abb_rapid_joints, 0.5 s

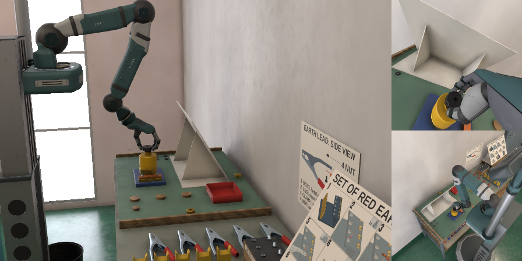R joints -3 69 138 -66 24, 391 47 141, 7 25 -97, 96 -27 0, 33, tips 11 24 124, 25 71 125, 6 73 124. Torso joints 903. Base. Camera 237 -1801 685, 18 95 -25, 98 -19 -1
MoveAbsJ [-3.4,69.2,137.7,-66.4,23.8], vmax, fine, tool0;
g_MoveTo 33.2;
Set_thumb [11.1,23.8,123.5];
Set_index [24.6,70.8,125.2];
Set_middle [5.6,73.3,124.2];
Set_torso [902.8];
Set_base [0.0,0.0,0.0];

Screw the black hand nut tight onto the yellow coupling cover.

MoveAbsJ [-5.5,66.2,137.1,-60.8,-3.6], vmax, fine, tool0;
g_MoveTo 45.7;
Set_thumb [10.7,15.5,123.4];
Set_index [25.1,78.2,125.4];
Set_middle [6.3,81.3,125.0];
